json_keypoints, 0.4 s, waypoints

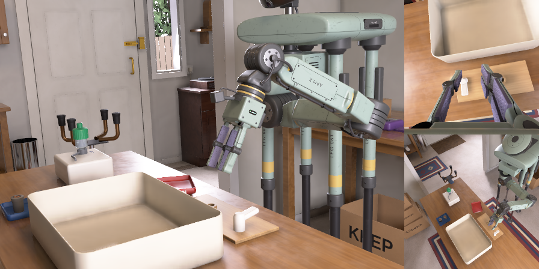R 732 240 152, 47 -10 -88, -36 -93 -8, 40. Base. Camera 1446 932 426, -67 -71 -20, -72 69 -5
{"arm": {"points": [675.7, 251.9, 257.7, 742.4, 267.8, 154.7, 720.8, 211.6, 149.8]}, "base": [0.0, 0.0, 0.000]}

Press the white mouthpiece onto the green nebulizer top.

{"arm": {"points": [672.5, 291.7, 211.6, 739.1, 308.9, 108.7, 726.7, 249.8, 108.5]}, "base": [0.1, 0.0, 0.000]}
